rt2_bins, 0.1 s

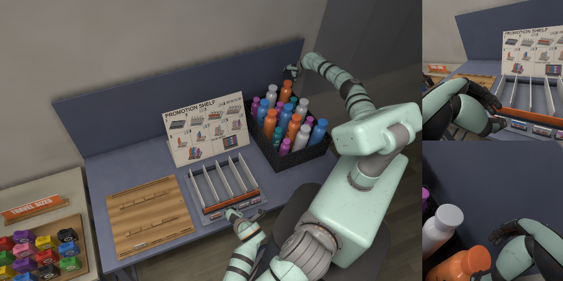R 493 -674 251, 0 0 -100, 96 -29 0, 54, tips 13 6 105, 20 73 106, 5 73 105. L 291 106 225, 8 -57 -82, -99 -16 1, 13, tips 13 -27 104, 20 -52 106, 6 -52 105. Base. Camera 48 576 1348, 38 -49 -79, -80 -60 -1

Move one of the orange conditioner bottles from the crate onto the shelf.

0 128 128 123 128 128 128 83 128 128 128 128 128 128 128 128 128 128 128 128 128 128 128 216 128 128 128 128 128 128 128 128 128 128 128 128
